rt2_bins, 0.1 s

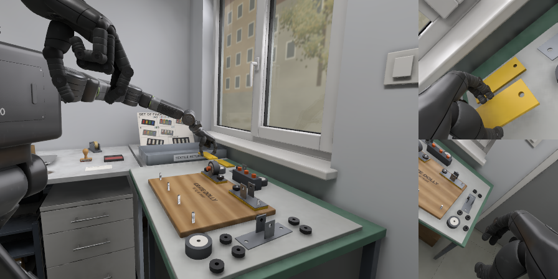R 415 -157 347, 0 0 -100, 82 58 0, 37, tips 15 21 124, 24 72 125, 6 73 125, -10 40 66, -22 39 59. L 416 712 73, 0 0 -100, -81 -58 0, 46, tips 15 -15 124, 24 -76 126, 6 -76 125, -10 -42 57, -22 -41 52. Base. Camera 642 -439 335, -18 97 -15, 98 19 2

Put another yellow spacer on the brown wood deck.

0 128 128 128 128 128 128 157 128 128 128 128 128 128 128 128 128 128 128 128 128 128 128 126 118 130 128 128 109 172 128 128 128 128 128 128 128 128 128 128 128 128 128 128 128 128 128 128
